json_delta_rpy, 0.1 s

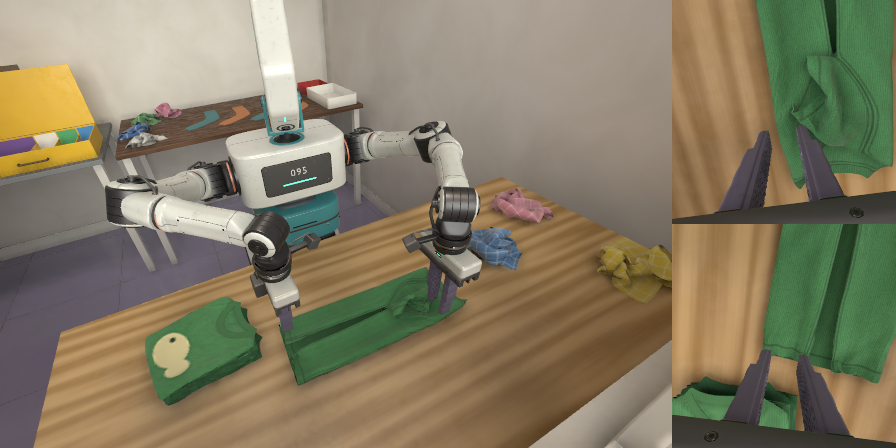R 482 -167 868, -13 -1 -99, 99 4 -13, 30. L 594 159 869, -1 0 -100, -100 -1 1, 30. Base. Camera 964 -215 1450, -76 29 -59, 40 91 -6

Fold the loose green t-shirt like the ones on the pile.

{"right": {"position": {"x": -1.2, "y": 0.2, "z": 0.9}, "rotation": {"roll": -0.1, "pitch": -0.7, "yaw": 0.0}}, "left": {"position": {"x": 0.1, "y": 0.3, "z": 2.4}}}
